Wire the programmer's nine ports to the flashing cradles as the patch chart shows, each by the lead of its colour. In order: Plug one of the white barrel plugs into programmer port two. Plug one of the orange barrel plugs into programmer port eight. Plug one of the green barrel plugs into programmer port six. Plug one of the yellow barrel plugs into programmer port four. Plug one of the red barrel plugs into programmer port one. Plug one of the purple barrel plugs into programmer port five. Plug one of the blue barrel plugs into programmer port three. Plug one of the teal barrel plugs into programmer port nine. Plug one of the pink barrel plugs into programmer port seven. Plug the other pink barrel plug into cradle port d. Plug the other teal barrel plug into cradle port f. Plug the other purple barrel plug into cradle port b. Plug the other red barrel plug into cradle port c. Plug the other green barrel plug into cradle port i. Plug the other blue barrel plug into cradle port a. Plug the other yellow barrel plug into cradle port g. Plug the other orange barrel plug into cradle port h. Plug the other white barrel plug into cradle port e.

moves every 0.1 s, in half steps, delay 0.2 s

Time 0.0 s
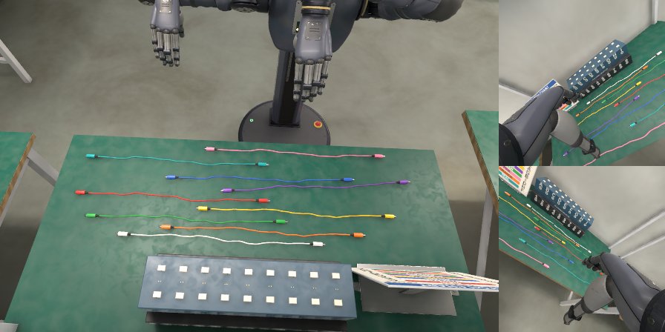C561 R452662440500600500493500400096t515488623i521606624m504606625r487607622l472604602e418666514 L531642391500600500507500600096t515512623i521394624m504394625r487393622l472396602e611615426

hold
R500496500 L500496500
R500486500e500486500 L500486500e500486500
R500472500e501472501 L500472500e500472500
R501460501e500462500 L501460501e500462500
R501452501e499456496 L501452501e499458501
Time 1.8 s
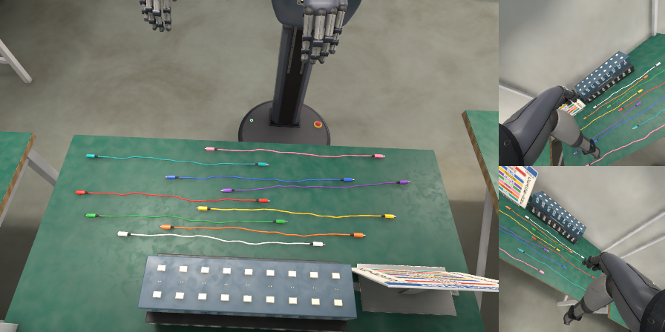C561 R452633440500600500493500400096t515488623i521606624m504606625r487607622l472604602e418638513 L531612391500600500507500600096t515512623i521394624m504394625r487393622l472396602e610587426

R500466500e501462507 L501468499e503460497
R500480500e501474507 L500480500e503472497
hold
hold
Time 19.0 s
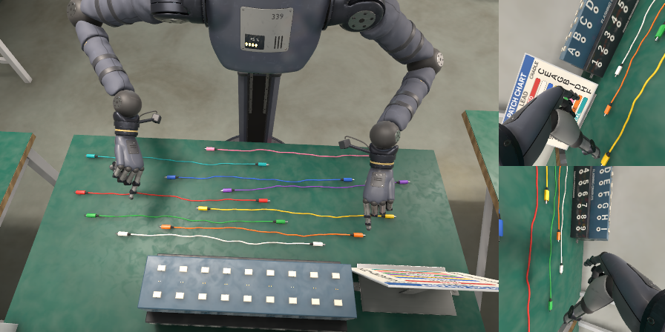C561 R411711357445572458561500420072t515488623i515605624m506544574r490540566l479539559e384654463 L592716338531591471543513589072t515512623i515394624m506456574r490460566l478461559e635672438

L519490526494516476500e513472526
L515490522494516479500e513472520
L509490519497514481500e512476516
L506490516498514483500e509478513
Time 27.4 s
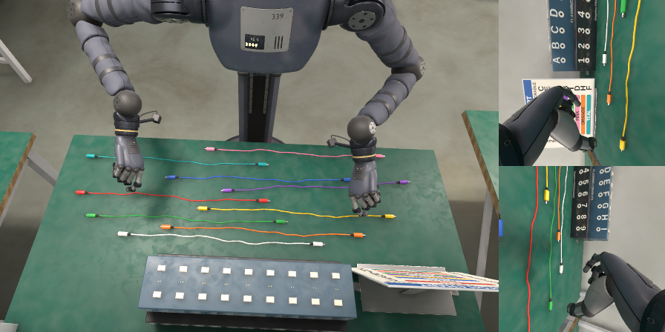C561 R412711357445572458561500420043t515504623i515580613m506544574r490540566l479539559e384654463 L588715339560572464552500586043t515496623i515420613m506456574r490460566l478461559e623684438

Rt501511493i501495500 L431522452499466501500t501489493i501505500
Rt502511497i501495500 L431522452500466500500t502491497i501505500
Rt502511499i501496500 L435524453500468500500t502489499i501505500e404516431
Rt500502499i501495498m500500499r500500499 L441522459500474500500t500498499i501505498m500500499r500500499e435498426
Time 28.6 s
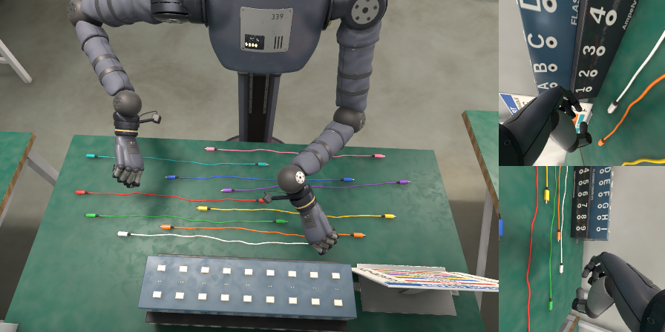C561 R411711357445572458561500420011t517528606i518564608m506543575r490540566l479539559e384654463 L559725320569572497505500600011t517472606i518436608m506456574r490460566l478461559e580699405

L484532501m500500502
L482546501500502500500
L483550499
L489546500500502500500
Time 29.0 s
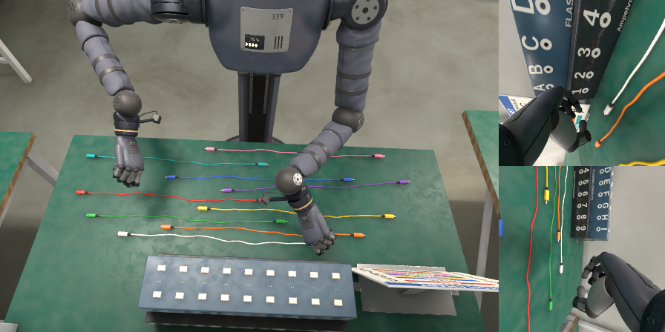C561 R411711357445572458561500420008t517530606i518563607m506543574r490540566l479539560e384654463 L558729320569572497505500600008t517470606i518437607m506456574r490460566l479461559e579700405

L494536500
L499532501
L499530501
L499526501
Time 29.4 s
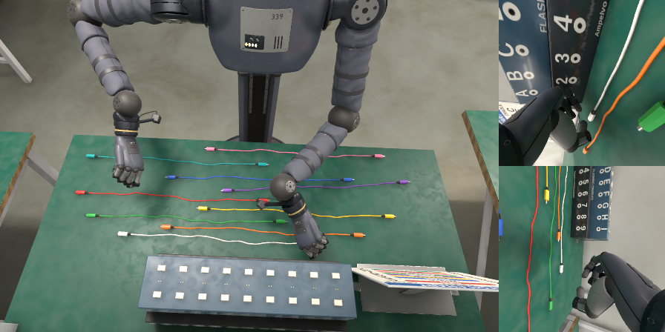C561 R411711357445572458561500420009t517529606i518564607m506543574r490540566l479539560e384654463 L555738319569572496506500600009t517470606i518436608m506456574r490460566l479461559e576700406

L500518500
L500508500
hold
hold
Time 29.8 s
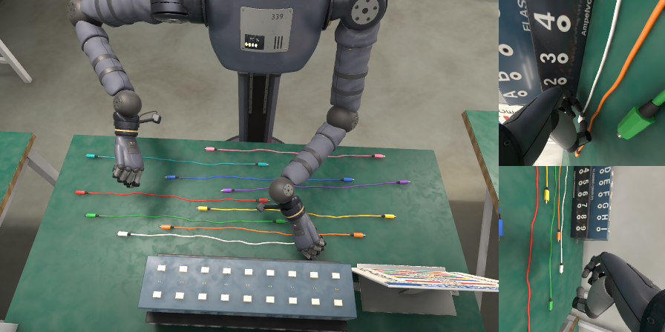C561 R411711357445572458561500420009t517529606i518564607m506543574r490540566l479539560e384654463 L555744319569572496506500600009t517470606i518436608m506456574r490460566l479461559e575700407

L500502500
hold
Lt501501500
L500504500
hold
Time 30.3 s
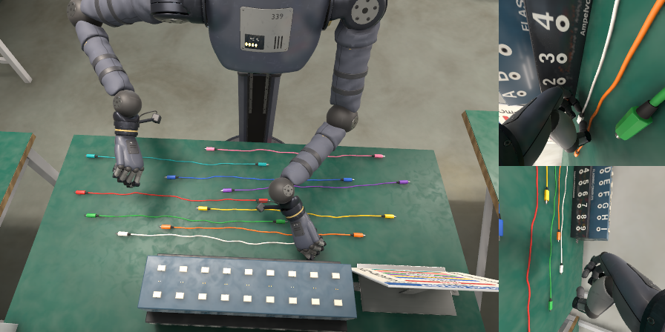C561 R411711357445572458561500420009t517529606i518564607m506543574r490540566l479539560e384654463 L555744320569572496506500600009t517470606i518436608m506456574r490460566l479461559e575701407

hold
Lt501500501i500499501
Lt501497501i500503501
L500508500t501496501i501504501
L501514501t501495500i501505500
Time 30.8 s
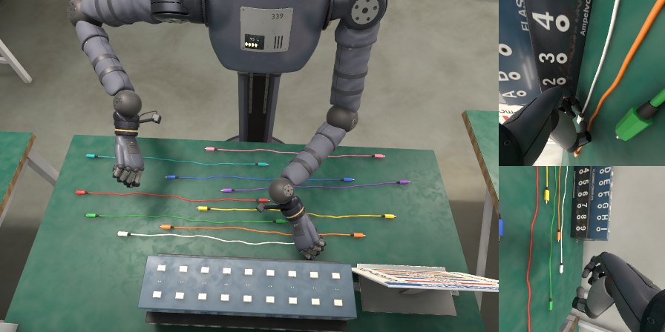C561 R411711357445572458561500420009t517529606i518564607m506543574r490540566l479539560e384654463 L555744319569572496506500600009t517471606i518436607m506456574r490460566l479461559e575700407

L501518501i501505500
L501520504i501505500
Li501505500
L500522506t501503500
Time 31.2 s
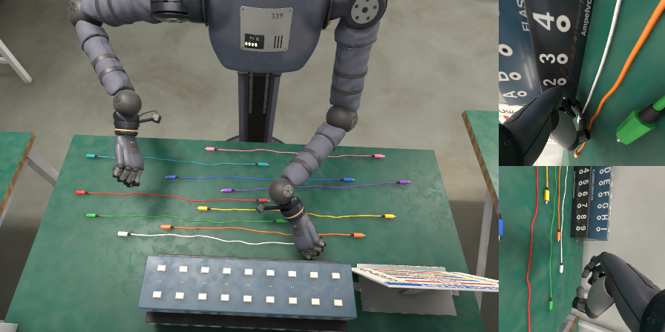C561 R411711358445572458561500420009t517529606i518564607m506543574r490540566l479539560e384654463 L555744319569572495506502600004t517466606i518439608m506456574r490460566l479461559e575700406

Li501505500
hold
L500522508i500501500
L500524508506502500500t501492497i501507496m500500499r500500498l500500499
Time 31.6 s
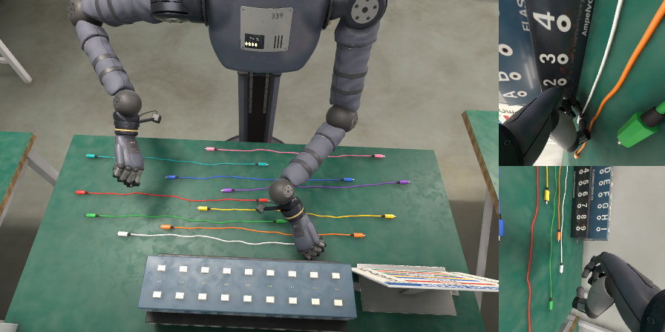C561 R411711357445572458561500420009t517529606i518564607m506543574r490540566l479539560e384654463 L555744318569572495506502600004t517468606i518440607m506456574r490460566l479461559e575700406

Lt502484493i503515492m500500497r500500497l500500497
Lt503479489i504520488
Lm500500497r500500497l501500497
L500522508m500500497r500500497
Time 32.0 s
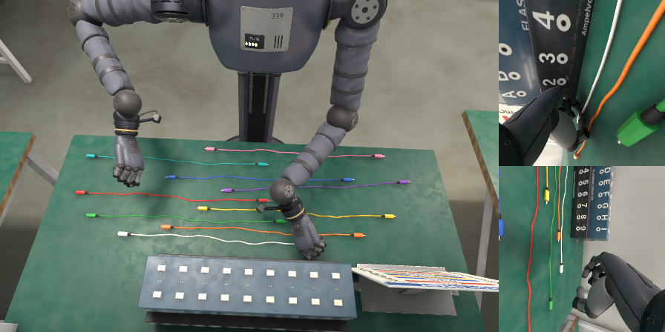C561 R411711358445572458561500420009t517529606i518564607m506543574r490540566l479539560e384654463 L555744318569572494506502600002t517465605i518440606m506456572r490460564l479461557e575700406

Lm500500497r500500497l501499498
Lt503481488m500500497r500500497l500500498
L501504499500500500500
L501510504503500500500i504521488m500500497r500499497l500500498
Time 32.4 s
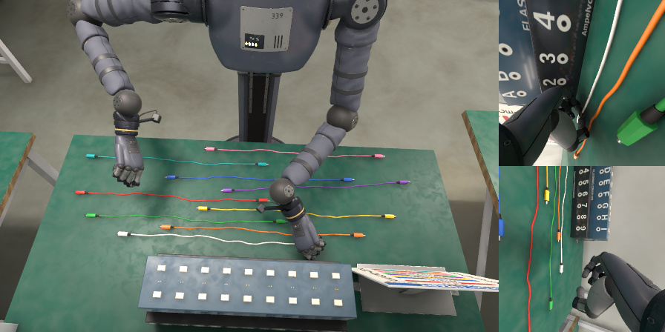C561 R411711358445572458561500420009t517529606i518564607m506543574r490540566l479539560e384654463 L555744319569573494506502600001t517464605i518440607m506456569r490460561l479460555e575700406

L500516511504500499500
L501512516i504520487m500500497l500499498
L501508518504502499500m500499497r499499498
L502504514503506497500
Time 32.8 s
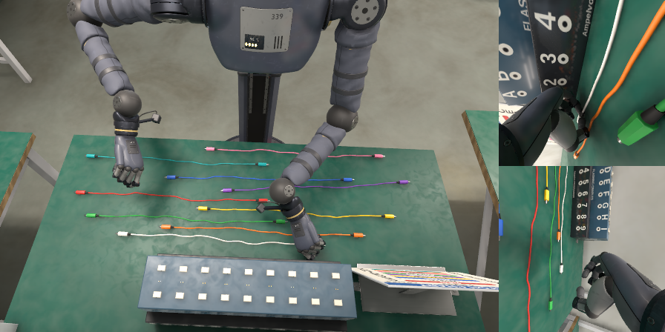C561 R411711357445572458561500420009t517529606i518564607m506543574r490540566l479539560e384654463 L555744319568573495506502600001t517464606i519440607m506456566r491459558l479460552e575701407

L502498511503512497500
L502492511501522499500t503479486i505522486r500498499l500499499
L502484511500528500500t503481487i505520487
L502480511500532500500t502485490i504517490m500499499
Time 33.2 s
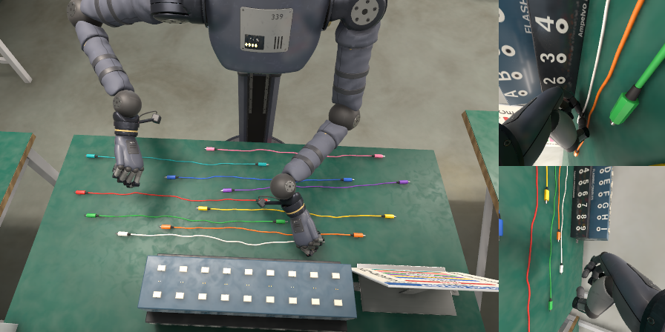C561 R411711357445572458561500420009t517529606i518564607m506543574r490540566l479539560e384654463 L555743321569572492512500599001t518464606i518441608m506455563r490459556l478459551e577701409

L501480513501536501500t501489493i502513493m500499498r500499499l500499499
L501480510500538500500t500490494i502511494m500499499
L501482510500536500500t501490494
L501482510501536501500t501489494i503512494m500500501l500500501
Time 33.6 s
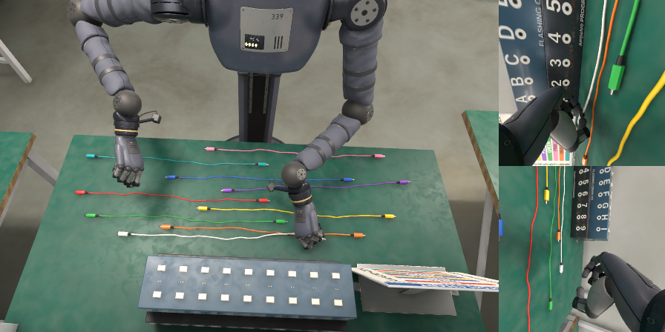C561 R411711357445572458561500420009t517529606i518564607m506543574r490540566l479539560e384654463 L554739323564573475537500593002t518465606i518442608m506454562r490457555l478458550e588700414

L500482508501538501500i502511494r500500501
L498482507500538500500t501487493i502512493m500501501
L498482507500538500500t502485492i501514491
L497482506501536501500t502489495i501511494
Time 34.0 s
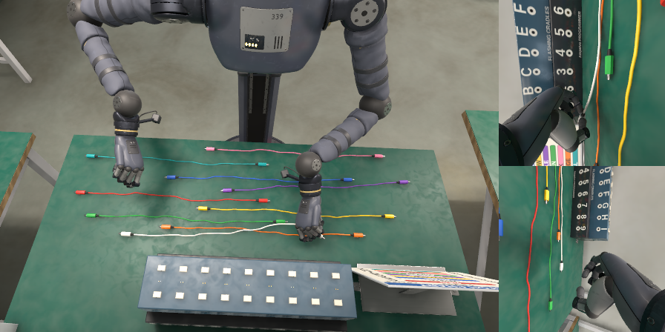C561 R411711357445572458561500420009t517529606i518564607m506543574r490540566l479539560e384654463 L554735325555573458561499579002t518465606i520442608m506454562r490457556l478458551e601696416

L496484504501536501500t502488493i501512492e557460485
L494484503500538500500t501489494i502510494
L493484501500538500500t501487493i499512492
L489484500501536501500t502486492i496513491
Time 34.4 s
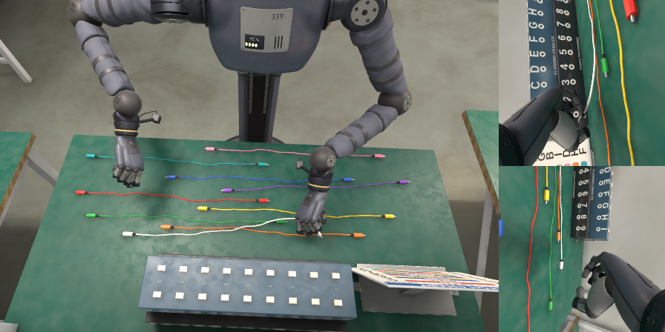C561 R411711357445572458561500420009t517529606i518564607m506543574r490540566l479539560e384654463 L552731325541573445580499560000t518465606i525443608m506455563r490457556l478458551e613689415

L486484499501538501500t504484490i501516489
L485488498501538501500t504481488i501518487
L485490495501538501500t505479486i503520485
L482492492501538501500t504478485
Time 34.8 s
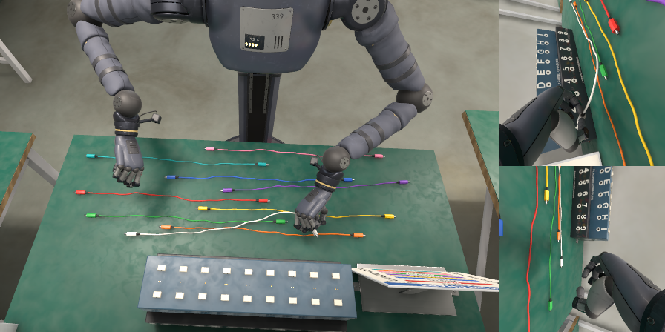C561 R411711357445572458561500420009t517529606i518564607m506543574r490540566l479539560e384654463 L549728325524573436594499535002t517465606i519442608m506455563r490457556l478458551e623680410

L482492489501536501500i504520485
L484496485501532501500
L488498484500528500500
L489498483500520500500
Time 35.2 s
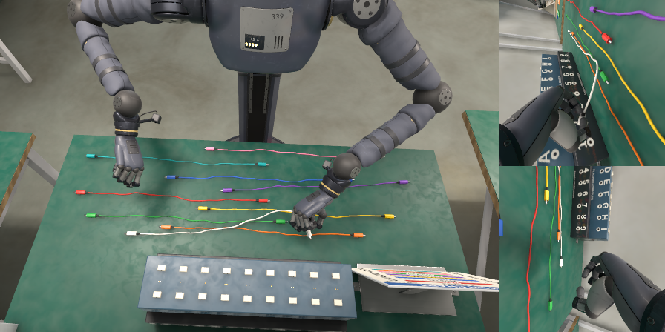C561 R411711357445572458561500420009t517529606i518564607m506543574r490540566l479539560e384654463 L545726323506573432600500509002t520465607i519443608m506455563r490457556l478458551e628670401

L492498483501512501500t501479486i504518487
L493500490501506501500t500483490i503514491m500499499r500500499l501500499
Lt499488493i502510494m500499498
Lt499489494i502509495m500500499
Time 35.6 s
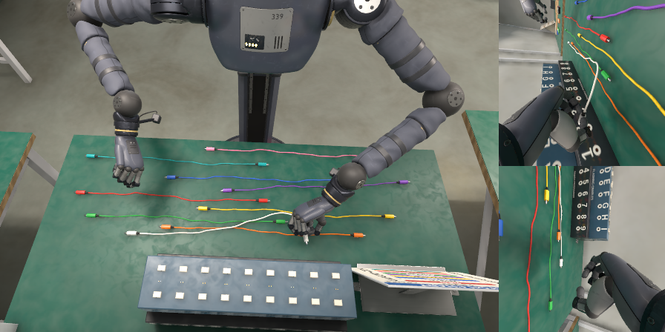C561 R411711357445572458561500420009t517529606i518564607m506543574r490540566l479539560e384654463 L542726319497573432600500496001t520465607i519443608m506455563r490457556l478458551e629662393

hold
L500502500m500500501l500500501
L500512494
L499522490501502499500
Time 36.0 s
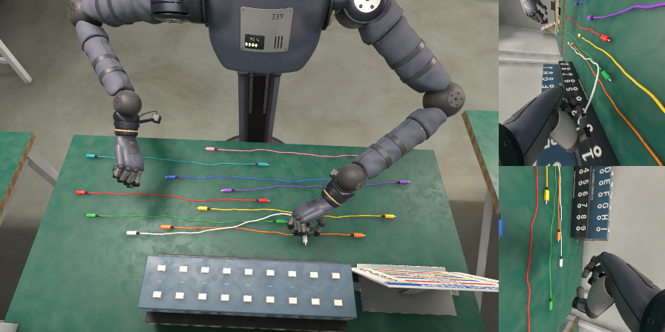C561 R411711357445572458561500420009t517529606i518564607m506543574r490540566l479539560e384654463 L542726319497573432600500495002t519466607i519443608m507455561r490457555l478458550e628662392

L498530483503504500500
L498534480503504500500
L498528480
L499518482
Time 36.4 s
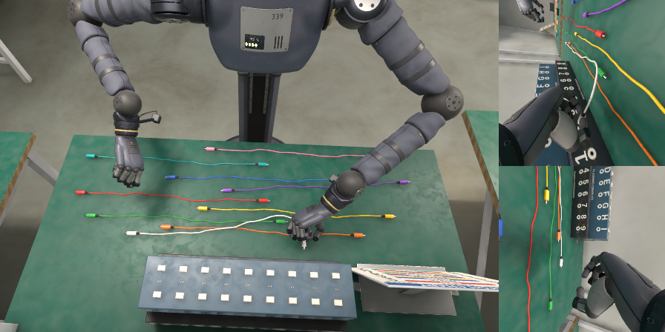C561 R411711357445572458561500420009t517529606i518564607m506543574r490540566l479539560e384654463 L542731317496574433600500494002t519466607i519442608m506454562r490457555l478458551e626661389

L501508483
L499504484
L499502484
L501500486
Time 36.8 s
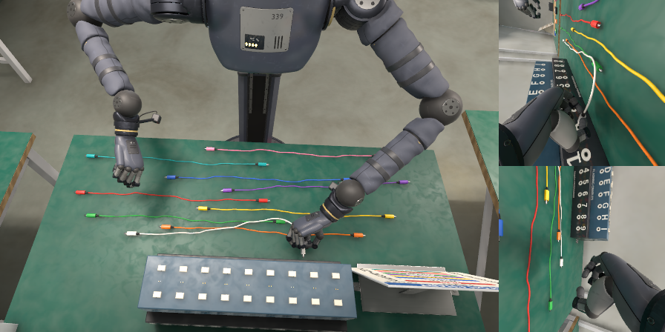C561 R411711357445572458561500420009t517529606i518564607m506543574r490540566l479539560e384654463 L542735313495575433600500493002t519466607i519442608m506454562r490457555l478458551e623660384

L499498487
L499500490
L499500490
L500500492
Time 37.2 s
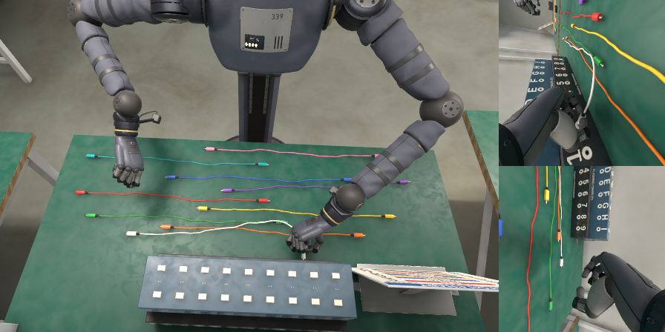C561 R411711357445572458561500420009t517529606i518564607m506543574r490540566l479539560e384654463 L541735310495575433600500493002t519466607i519442608m506454562r490457555l478458551e622658381

L500498492t501488493i502511494r499500500
L502498490t501485492i502513492
L500498489t501483490i502515490
L499498490t501482489i501517489
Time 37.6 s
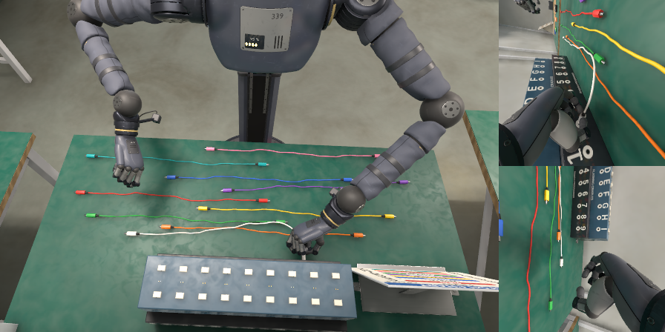C561 R411711357445572458561500420009t517529606i518564607m506543574r490540566l479539560e384654463 L541735309495575434600500493002t519465606i521443608m506454562r490457555l478458551e621657379

L500498489500500500500t502479487i503518487
L502498490t502477485i504520486
hold
Li504520486
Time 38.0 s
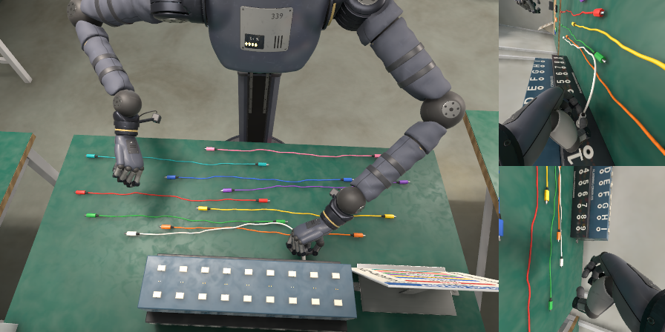C561 R411711357445572458561500420009t517529606i518564607m506543574r490540566l479539560e384654463 L541735308495575434600500493002t519466606i519442608m506454562r489457555l478458551e620655378

hold
L502500490
L502500487
L503500486
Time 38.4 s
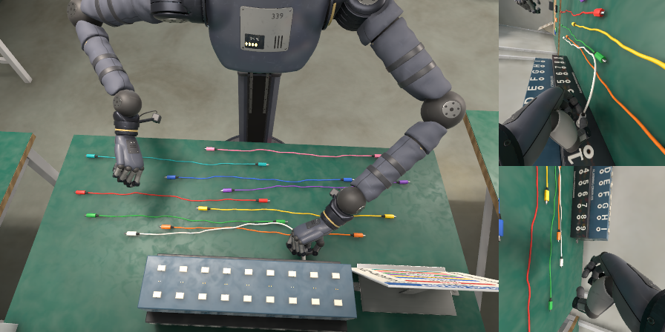C561 R411711357445572458561500420009t517529606i518564607m506543574r490540566l479539560e384654463 L541735308495575434600500493002t520465606i519442608m506454562r489457555l478458551e620655378

L502498485
L502498482
L504498480
L502498479
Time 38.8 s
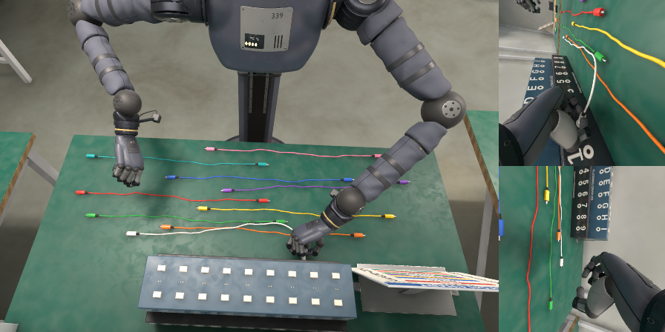C561 R411711358445572458561500420009t517529606i518564607m506543574r490540566l479539560e384654463 L541735308495575434600500493002t520465606i519442608m506454562r489457555l478458551e620655377

L504498478
L504500483
L502498482
L504500480
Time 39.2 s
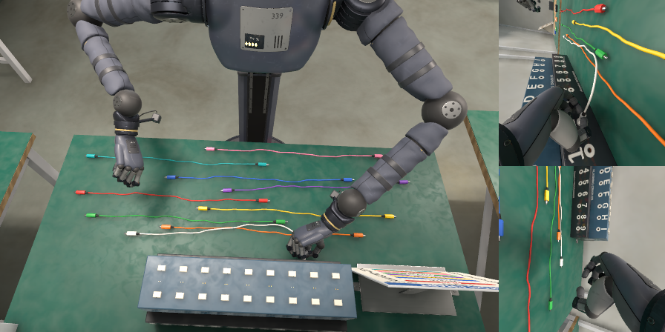C561 R411711357445572458561500420009t517529606i518564607m506543574r490540566l479539560e384654463 L541735307495575434600500493002t521465606i519442608m506454562r489457555l478458551e619653375

L502500479
L502500479
hold
L502500487
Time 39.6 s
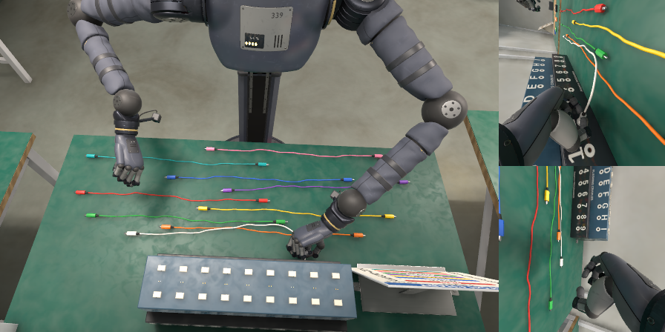C561 R411710358445572458561500420009t517529606i518564607m506543574r490540566l479539560e384654463 L541735306495575434600500492002t521465606i519442608m506454562r489457555l478458551e618652374

L502500493
L500500494
hold
hold
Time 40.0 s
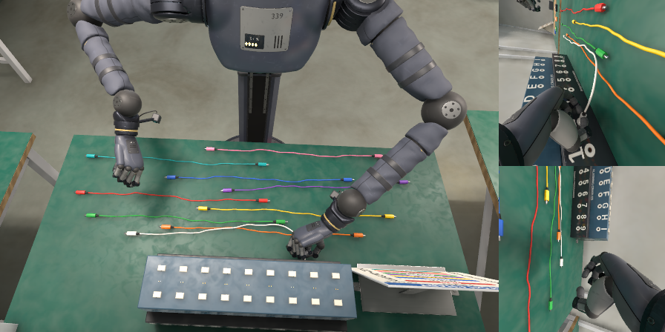C561 R411711357445572458561500420009t517529606i518564607m506543574r490540566l479539560e384654463 L541735306495575434600500493002t521465606i519443608m506454562r489457555l478458551e619653375

L502500496t499483490i503516490
L501500499t500494497i501506497
L501500501t500501500i500499500
Lt500502500i500498500
L500500503t500504500i500496500
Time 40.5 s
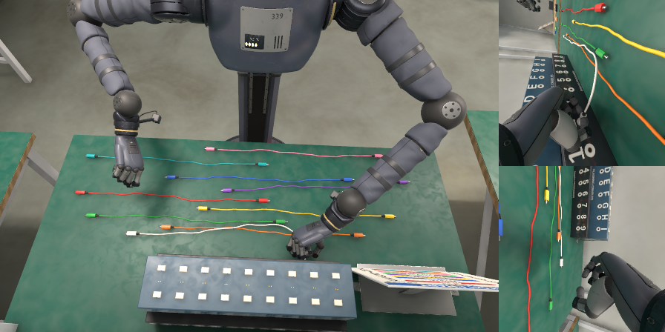C561 R411711357445572458561500420009t517529606i518564607m506543574r490540566l479539560e384654463 L541735306495575434600500493002t521466607i519443608m506454562r489457555l478458551e619654376

L500500503t500505500i499496500
L500494506t498504500i499495500m500501505r500502504l501502503
L501484510t497501500m500501506r500501503l501503504
L503474519m500502508r500502507l500501503
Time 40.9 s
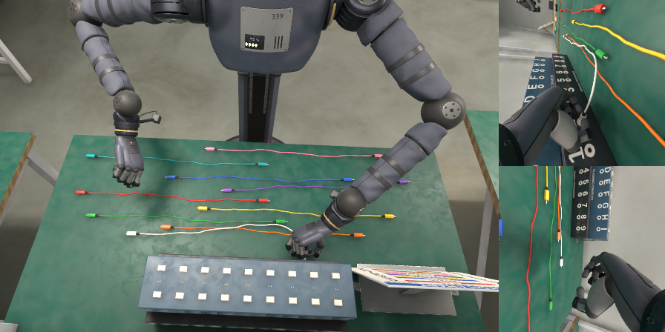C561 R411711357445572458561500420009t517529606i518564607m506543574r490540566l479539560e384654463 L541735307495575434600500493008t521469606i518439608m506454562r489457555l478458551e620655377

L509466527m500501507r500501503l501502503
L518460540500492500500t499500500r501503504l501502503
L530460551500482500500m500500503r501501503l501502503
L546468553500472500500r500500502
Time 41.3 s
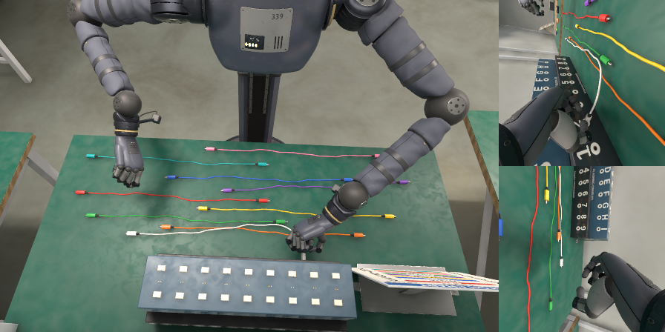C561 R411711357445572458561500420009t517529606i518564607m506543574r490540566l479539560e384654463 L542729310495575434600500493009t518470606i518435608m506457571r490459562l478460555e624655381

L556478549499466499500r500500502
L559488544499464499500r500500502l500499501
R501502499 L559492538499462499500
R509506489499506501500 L558494534497462500500r500499501l500499501
